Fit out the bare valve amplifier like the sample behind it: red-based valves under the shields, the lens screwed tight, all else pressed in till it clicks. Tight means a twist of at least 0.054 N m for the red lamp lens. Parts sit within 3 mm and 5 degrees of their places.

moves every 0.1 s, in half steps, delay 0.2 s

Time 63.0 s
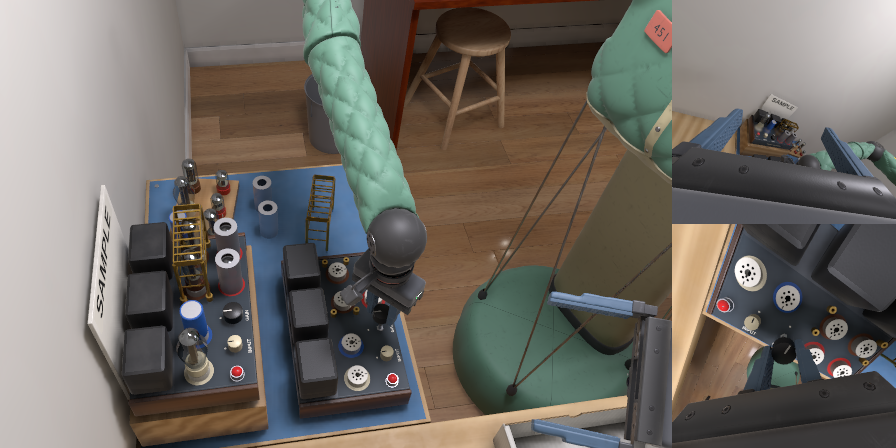C551 R531739393500600499420501560030e505645512 L555635321404512526520460589110e733613295

R502526501
R502518504
R501508503
R501504503
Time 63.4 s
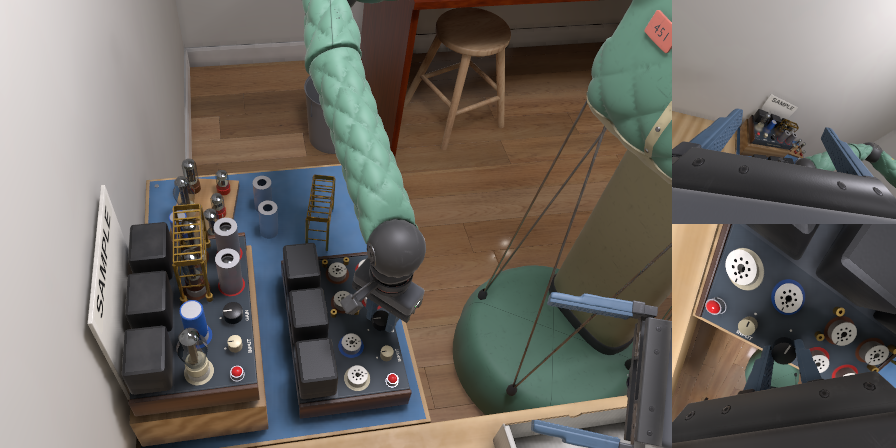C551 R531746393499600500420500560030e506649511 L555635321404512526520460589110e733613295

R501504503
hold
R501498503
hold
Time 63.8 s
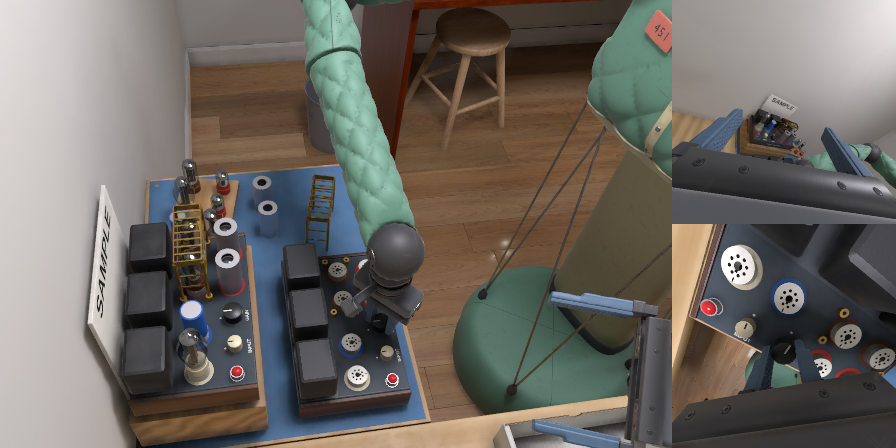C551 R531748394499600499420500560030e506650511 L555635321404512526520460589110e733613295

hold
R501502503
R501508503
R501512503
R501512503
